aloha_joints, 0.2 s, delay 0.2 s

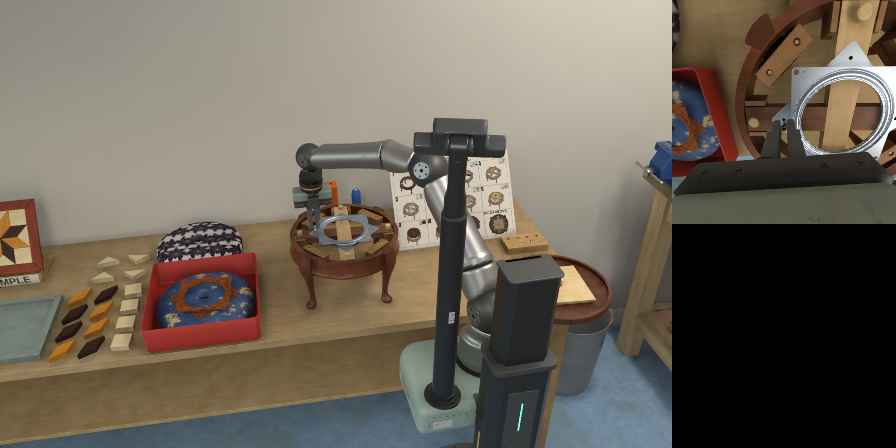R joints -19 36 35 72 -20 78 54, 494 382 225, 0 0 -100, -1 -100 0, 8. Torso joints 408. Base. Camera -1092 526 1224, 84 -11 -53, -16 -99 -5
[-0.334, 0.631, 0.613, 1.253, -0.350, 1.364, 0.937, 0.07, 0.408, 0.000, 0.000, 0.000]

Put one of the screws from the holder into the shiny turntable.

[-0.336, 0.635, 0.611, 1.256, -0.352, 1.356, 0.938, 0.00, 0.408, 0.000, 0.000, 0.000]
